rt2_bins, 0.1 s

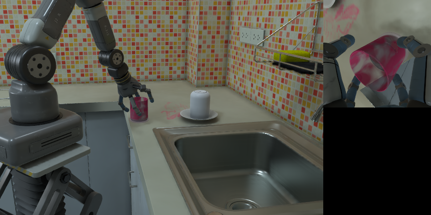R 422 -58 944, 53 -8 -84, -48 79 -38, 88, tips 0 -53 124, 49 0 124, 0 49 124, -50 0 124. Camera -500 -793 1287, 79 54 -29, 56 -83 1

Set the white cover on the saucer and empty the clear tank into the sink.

0 128 128 128 128 128 128 58 128 128 128 128 128 128 128 128 128 128 128 128
